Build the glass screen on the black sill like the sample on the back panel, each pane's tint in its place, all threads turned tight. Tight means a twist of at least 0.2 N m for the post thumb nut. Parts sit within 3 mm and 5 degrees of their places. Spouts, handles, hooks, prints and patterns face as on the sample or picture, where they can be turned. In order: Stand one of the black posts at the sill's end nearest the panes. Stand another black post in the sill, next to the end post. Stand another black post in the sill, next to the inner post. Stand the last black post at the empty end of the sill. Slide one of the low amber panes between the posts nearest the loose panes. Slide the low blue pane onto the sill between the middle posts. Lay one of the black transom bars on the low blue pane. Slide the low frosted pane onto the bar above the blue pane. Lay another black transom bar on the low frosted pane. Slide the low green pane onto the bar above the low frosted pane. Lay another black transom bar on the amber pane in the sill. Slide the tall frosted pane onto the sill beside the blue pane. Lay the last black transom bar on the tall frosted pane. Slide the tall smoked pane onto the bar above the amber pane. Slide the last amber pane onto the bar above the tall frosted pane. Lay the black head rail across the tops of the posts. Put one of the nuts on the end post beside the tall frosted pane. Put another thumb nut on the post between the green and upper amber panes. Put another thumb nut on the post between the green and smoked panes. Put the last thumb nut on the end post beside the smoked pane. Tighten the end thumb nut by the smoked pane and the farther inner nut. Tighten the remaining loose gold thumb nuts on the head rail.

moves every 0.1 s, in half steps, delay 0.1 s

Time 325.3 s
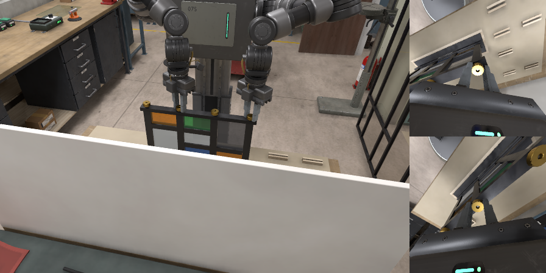C538 R478651479500600500567500425025e434542503 L540651466500600500561500421025e595558480

R502498501500638500500 L502500501500638500500
R502496501500638500500e488516493 L502500501500638500500
R499496502500638500500 L500500500500638500500
R500496500500638500500 L500498500500638500500e491482505
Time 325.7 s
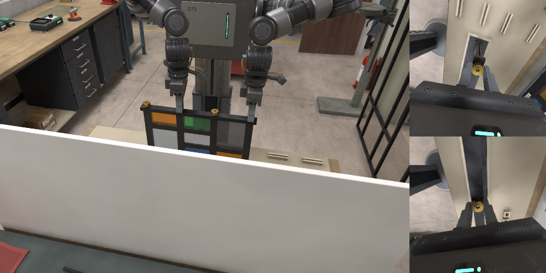C538 R478651479500600500483500401025e430547501 L540652467500600500476500403025e594556480

R500496500500638500500 L499498502500636500500
R502496501500636500500 L500498503500636500500
R499498502500638500500e488518493 L500498503500638500500
R499498502500638500500 L502498501500638500500e491484505
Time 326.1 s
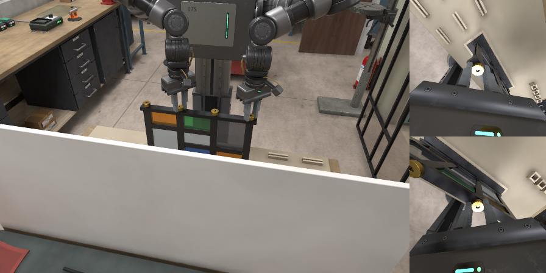C538 R478651479500600500413500452025e428551499 L540652467500600500409500458025e593554481

R499496502500636500500 L502498501500636500500
R500496503500636500500 L499498502500636500500
R502496501500636500500 L499498502500636500500
R502498501500638500500e495516494 L499498502500638500500e498500499
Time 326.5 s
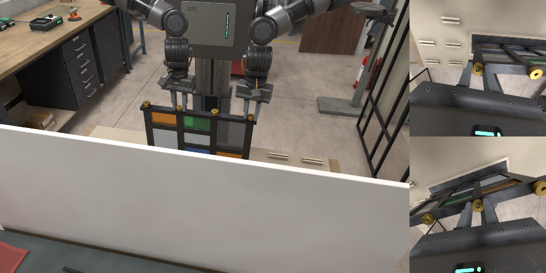C538 R478651479501600500408500538025e425555498 L540652466500600500411500545025e591551482

R502496501500638500500 L502498501500638500500
R500496503500636500500 L502498501500638500500
R500496503500636500500 L502498501500636500500
R499496502500638500500e495514496 L499498502500638500500e502502501
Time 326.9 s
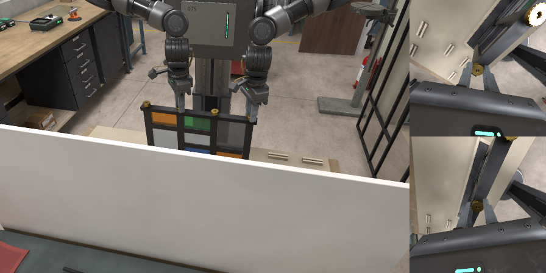C538 R478651479500600500472500596025e424559496 L540652466500600500480500598025e591551482

R499498502500638500500e503494502 L499498502500638500500
R500498500500638500500 L502498501500638500500
R502496501500632500500e501502498 L502498501500632500500
R500496503500602500500 L502498501500602500500
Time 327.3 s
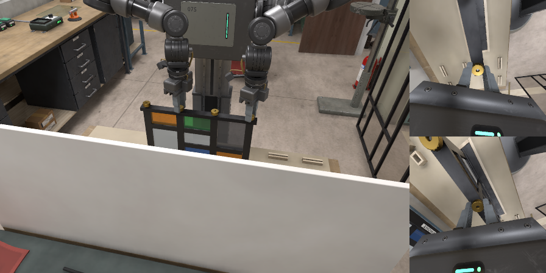C538 R478652479500600500558500581025e423560496 L540652466500600500564500577025e591550482

R499496502500568500513 L499498502500568500513
R499496502500526500500 L499498502500526500500
R499496502500492500500 L499498502500492500500
R502500501500440500500 L502498501500440500500
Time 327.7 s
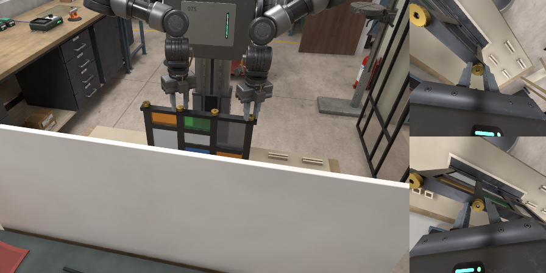C538 R478651479500600500590500543038e423561495 L540652466500600500593500536030e590549483

R500500500500396500500e508482506 L502500501500396500500
R500500500500370500500 L500500500500370500500
R500500500500364500500 L500500500500364500500
R500500503500364500500e509478507 L500500500500364500500
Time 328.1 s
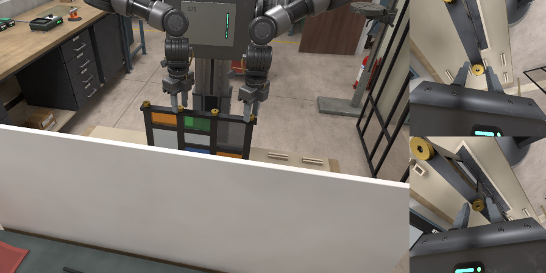C538 R478651479500600500554500584038e424559496 L540651467500600500560500580038e592551482

R500500500500362500500 L500500500500362500500
R500500500500362500500 L500500500500362500500e505510496
R500500500500362500500 L500500500500362500500
R500498500500362500500e513474510 L500498500500362500500
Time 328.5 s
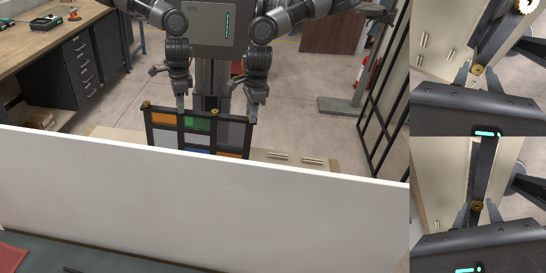C538 R478651479500600500468500595038e425555497 L540652467500600500475500597038e593554481

R499500502500362500500 L500500500500362500500
R500498500500364500500 L499500502500364500500e502510497
R502500501500364500500 L499500502501364498500
R500498500500362500500 L499498502501362498500
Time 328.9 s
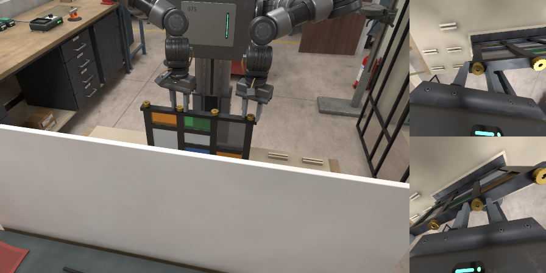C538 R478651479500600500406500534038e428551499 L540652467500600500409500541038e594557480

R499500502500362500500e514476511 L500500500500362500500
R499500502500364500500 L500500500500364500500
R500500500500362500500 L500500500500362500500e504508498
R502498501500362500500 L502500501500362500500
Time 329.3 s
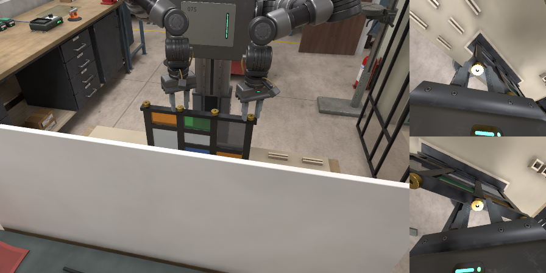C538 R478651479500600500415500448038e431547501 L540652467500600500411500454038e595560479

R500498500501362498500e517476511 L502500501500362500500
R499500502501362498500 L499500502500362500500e500500500
R500500500500362500500e506492505 L500500500500362500500e493488502
R500500500500364500500 L500500500500364500500
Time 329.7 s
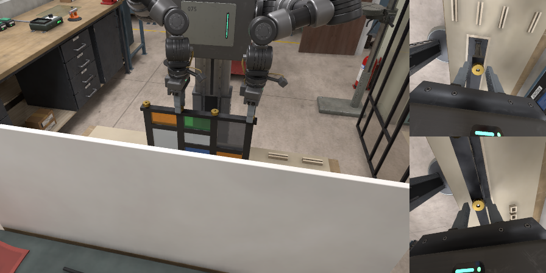C538 R478651479500600500489500401038e434543503 L540651467500600500481500402038e596561479

R498500499500364500500e500498500 L500498500500364500500e500502500
R500500500500362500500e498500499 L498498499500362500500
R500500500500370500462 L500500500500370500462
R500500500500404500500 L500500500502404501500
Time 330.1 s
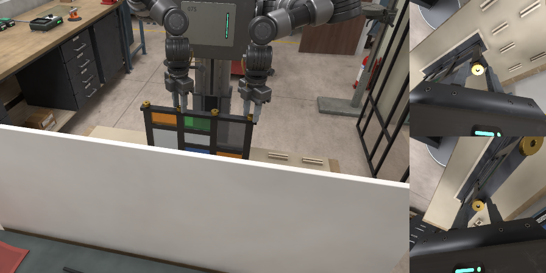C538 R478651479500600500570500429038e434542503 L540651467500600499565500424038e596560479

R500500500500446500500 L500500500502446501500
R499498502500478500500 L500500500500478500500
hold
hold
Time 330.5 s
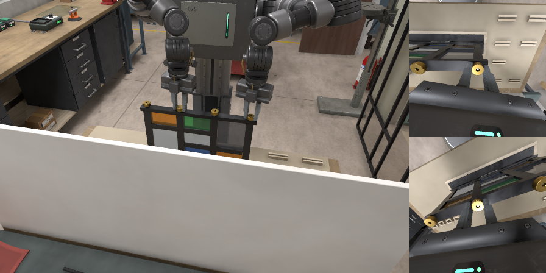C538 R478651479500600500594500467025e435542503 L540651466500600500592500460024e596562479

R500498500
hold
hold
hold
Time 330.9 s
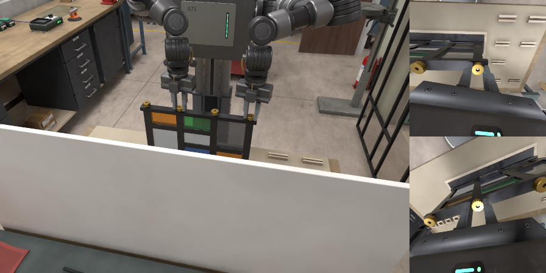C538 R478651479500600500595500468025e434542503 L540651466500600500592500461024e596562479

R502498501500550500500 L500500500500550500500
R500498500500600500500 L499500502500600500500e495488504
R500498500500634500500 L499500502500634500500
R499498502500636500500 L499500502500636500500
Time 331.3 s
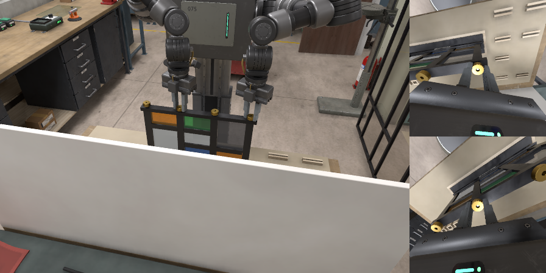C538 R478651479500600500581500442025e434543503 L540651466500600500577500436024e596561479

R499498502500638500500e483518492 L500500500500636500500e495486504
R500498500500636500500 L502500501500636500500
R500498500500636500500 L502500501500636500500
R500498500500638500500 L502500501500638500500e495486504
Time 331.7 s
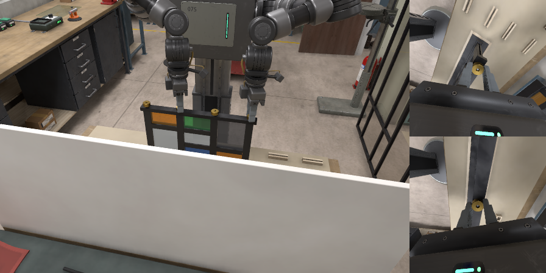C538 R478651479500600500506500400025e430547501 L540651466500600500499500400024e595559480

R500498500500636500500 L500500500500636500500
R500498500500638500500e488516493 L500500500500638500500
R500498503500638500500 L499500502500640500500
R500498503500638500500 L500500503500638500500e491482505
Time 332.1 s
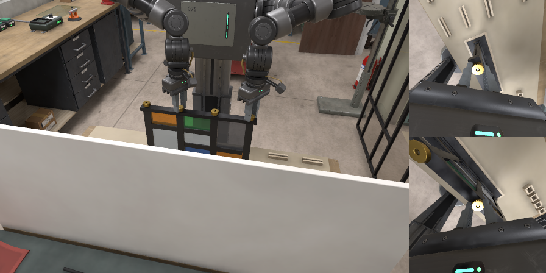C538 R478651479500600500426500433025e427552499 L540651466500600500421500439024e594556480

R502498501500636500500 L502500501500636500500
R500498500500638500500 L502500501500638500500
R500498500500636500500e492516494 L500500500500638500500
R500498500500638500500 L500500500500638500500
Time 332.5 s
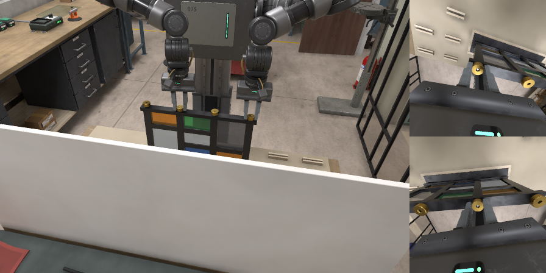C538 R478651479500600500401500517025e425556497 L540652467500600500403500524024e593554481

R500498500500638500500 L500498500500638500500e491484505
R500498503500638500500 L499498502500636500500
R500498503500636500500e495514496 L499498502500636500500
R500498503500636500500e504494501 L499498502500636500500
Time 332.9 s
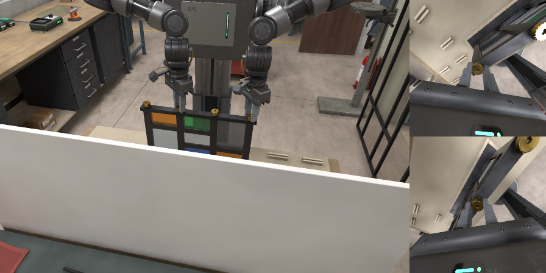C538 R478651479500600500452500588025e423560496 L540652466500600500459500591024e591551482

R500498500500636500500 L502498501500638500500e506504499
R502498501500638500500 L502498501500638500500
R500498500500636500500e502496501 L502498501500636500500
R500496500500632500500 L500498500500632500500
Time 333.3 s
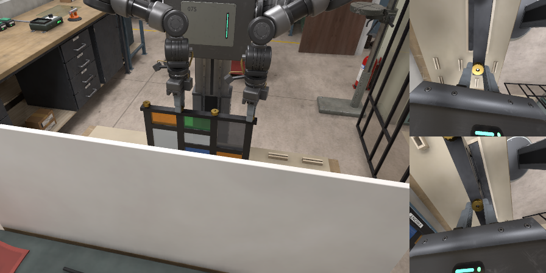C538 R478651479500600500538500592025e423561496 L540652467500600500545500589024e591551482

R499496502500604500500e503492502 L499498502500604500500
R500498503500566500513 L499498502500566500513
R499496502500526500500 L499498502500524500500
R499496502500490500500 L500498503500490500500
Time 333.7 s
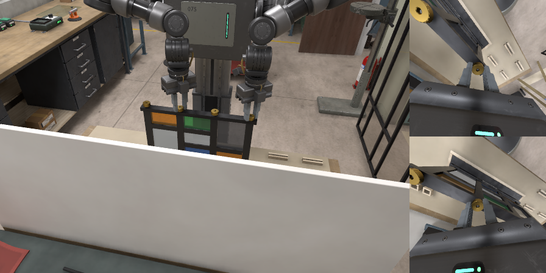C538 R478651479500600500589500546025e423560496 L540652466500600500592500539024e591550483

R499498502500440500500 L502498501500440500500
R500502503500396500500 L502500501500398500500e504506498
R502500501500370500500e509478507 L500500500500370500500
R500500500500364500500 L500502500500364500500
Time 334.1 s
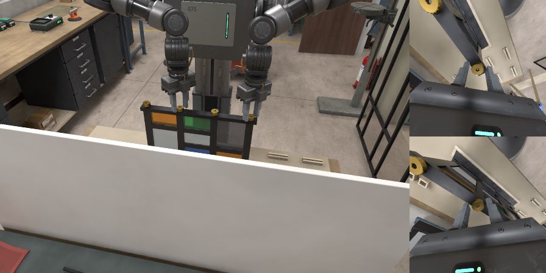C538 R478651479500600500571500570038e423559496 L540651467500600500576500565037e591551482

R500498500500364500500 L500500500500362500500
R500500500500362500500e512478507 L500500500500362500500e506514495
R500500500500362500500 L498498499500362500500
R500500500500362500500 L500500500500362500500
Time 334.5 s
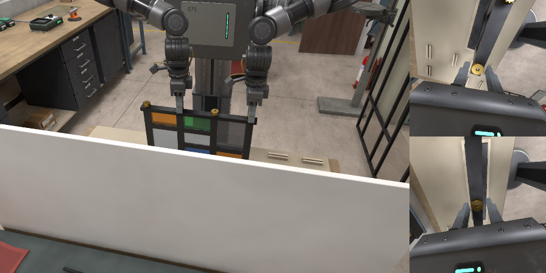C538 R478651479500600500490500599038e425555498 L540651467500600500497500600037e592553481

R499500502500364500500e514478508 L500500500500364500500e507512498
R500498500500362500500 L500500500500362500500
R500498500500364500500 L500500500500364500500
R500498500500362500500e514478508 L500500503500362500500e505512496
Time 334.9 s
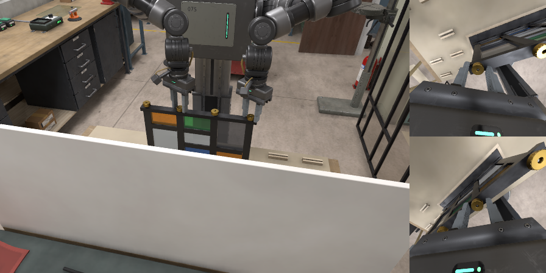C538 R478651479500600500416500554038e428551499 L540651466500600500420500560037e593555481

R500500500500362500500 L502500501500362500500
R500500500498364499500e517476511 L499498502500364500500
R499500502500364500500 L499500502500364500500
R500500500500362500500 L500500500501362498500e501512496
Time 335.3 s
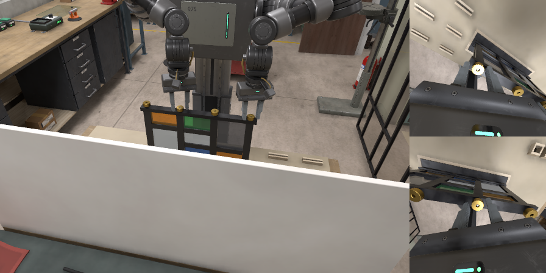C538 R478651479500600500405500468038e431547501 L540651467500600500403500475037e595558480

R500500500500362500500 L500500500500362500500
R500500500501364498500 L500500500500364500500
R499498502500364500500e504492505 L500500500500364500500e502510497
R499500502500364500500 L500500500501364498500e494494501
